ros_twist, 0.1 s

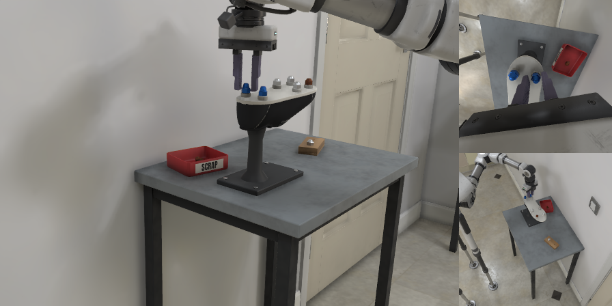R 650 -203 215, 0 -1 -100, 100 -2 0, 25. Base. Camera 369 862 392, 27 -92 -28, -96 -29 3

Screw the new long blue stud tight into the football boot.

twist: {linear: {x: -0.001, y: 0.000, z: 0.000}, angular: {x: 0.02, y: -0.03, z: 2.14}}
gripper: {position: 0.025}
cmd_vel: {linear: {x: 0.000, y: 0.000}, angular: {z: 0.00}}
